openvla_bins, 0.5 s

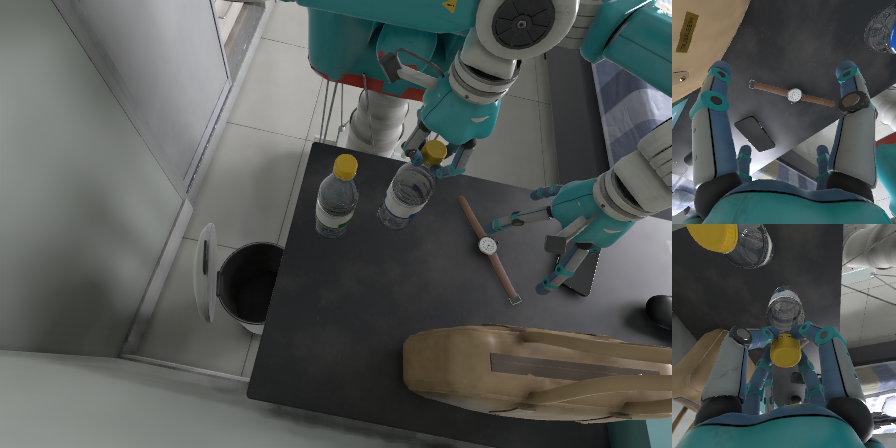R 127 -92 457, -11 40 91, 93 -29 23, 26, tips 0 -17 123, 18 0 123, 0 22 123, -19 0 123. L 293 21 486, -11 39 91, -98 -21 -3, 126, tips 0 73 123, 73 0 123, 0 -73 123, -73 0 123. Camera 1348, 11 -39 -91

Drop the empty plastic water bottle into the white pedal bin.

130 124 119 128 128 128 12 128 143 120 110 128 116 128 106 116 146 128 115 128 128 128 128 128 128 255 128 128 128 128 128 128 128 128 128 128 128 128
